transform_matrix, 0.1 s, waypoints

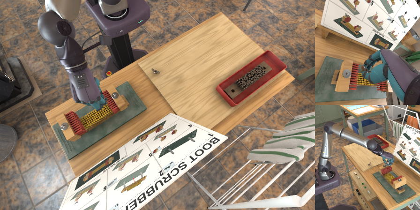R 522 -292 163, 2 0 -100, 95 -31 2, 8, tips 16 33 124, 23 55 125, 6 57 125, -10 43 56, -22 42 51. Base. Camera 783 -242 660, -26 19 -95, 57 82 1
matrix: 0.306 0.952 0.019 0.522 0.952 -0.307 0.003 -0.292 0.009 0.017 -1.000 0.163; gripper: 0.008; thumb: 0.016 0.033 0.124; index: 0.023 0.055 0.125; middle: 0.006 0.057 0.125; ring: -0.010 0.043 0.056; little: -0.022 0.042 0.051
base: 0.000 0.000 0.000

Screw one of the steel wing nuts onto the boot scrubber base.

matrix: 0.189 0.982 0.026 0.519 0.982 -0.189 -0.004 -0.337 0.001 0.026 -1.000 0.165; gripper: 0.000; thumb: 0.016 0.047 0.120; index: 0.022 0.049 0.123; middle: 0.006 0.049 0.122; ring: -0.010 0.044 0.055; little: -0.021 0.040 0.052
base: 0.000 -0.001 0.000
